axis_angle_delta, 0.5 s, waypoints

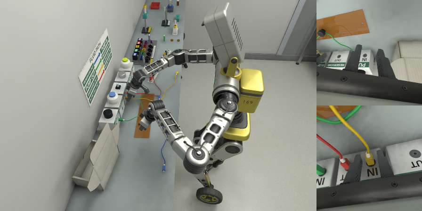R 630 -19 47, 43 6 -90, -13 99 0, 32. L 434 272 159, 40 -13 -91, 29 96 0, 32. Base. Camera 168 928 1047, 18 -66 -72, -97 -24 -3

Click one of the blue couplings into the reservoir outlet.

right position: -3.1 -0.5 5.8; rotation: 0.00 0.01 -1.00 8.7
left position: 0.0 0.0 0.0
base: 0.0 0.0 0.0
